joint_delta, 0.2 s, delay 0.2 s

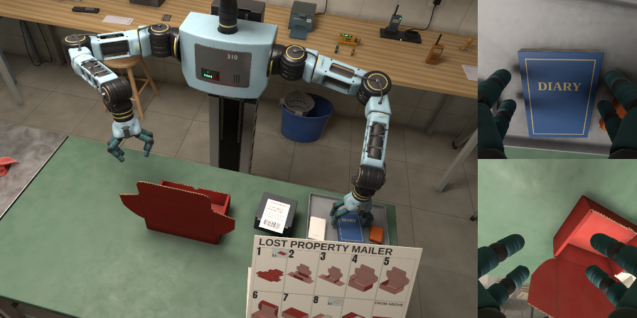R joints 90 63 -85 119 88 -80 -63, 462 -195 1021, 21 17 -96, -49 87 5, 60, tips 19 -38 120, 19 38 120, -19 37 120, -19 -38 120. L joints 75 85 -97 87 90 -68 -78, 403 527 852, 0 0 -100, -17 98 0, 94, tips 18 56 132, 19 -55 132, -19 -55 132, -19 54 132. Torso joints 715. Base. Camera 1163 267 1882, -66 -12 -74, -23 97 5

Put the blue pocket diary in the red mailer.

R500500500500499500500501t500500500i500500500m500499500r500500500 L486492494486504519493489t500494500i500506500m500505500r500493500 B500500500
